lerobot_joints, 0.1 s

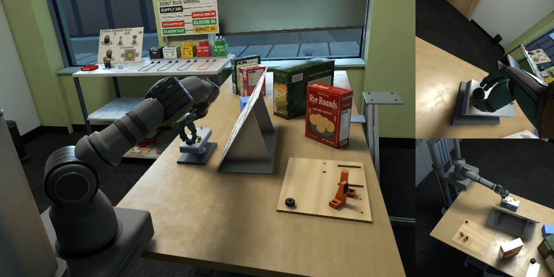R joints 51 62 58 73 -16 55 -72, 573 -62 97, 0 -1 -100, 46 89 -1, 30, tips 12 18 104, 20 61 105, 5 61 106. Torso joints 469. Base. Camera -431 -480 586, 86 30 -41, 29 -95 -9
{"j1.pos": 51.5, "j2.pos": 61.6, "j3.pos": 58.3, "j4.pos": 72.7, "j5.pos": -15.6, "j6.pos": 55.5, "j7.pos": -72.3, "grip.pos": 38, "thumb_x.pos": 12.2, "thumb_y.pos": 17.9, "thumb_z.pos": 104.1, "index_x.pos": 19.7, "index_y.pos": 60.8, "index_z.pos": 105.0, "middle_x.pos": 4.7, "middle_y.pos": 60.7, "middle_z.pos": 105.6, "t1.pos": 468.6, "forward.pos": 0.0, "left.pos": 0.0, "turn_left.pos": 0.0}

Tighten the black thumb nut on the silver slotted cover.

{"j1.pos": 43.5, "j2.pos": 70.6, "j3.pos": 59.9, "j4.pos": 53.9, "j5.pos": -18.4, "j6.pos": 76.4, "j7.pos": -90.1, "grip.pos": 37, "thumb_x.pos": 11.5, "thumb_y.pos": 17.2, "thumb_z.pos": 104.2, "index_x.pos": 19.7, "index_y.pos": 60.8, "index_z.pos": 105.0, "middle_x.pos": 4.7, "middle_y.pos": 60.1, "middle_z.pos": 105.6, "t1.pos": 468.6, "forward.pos": 0.0, "left.pos": 0.0, "turn_left.pos": 0.0}
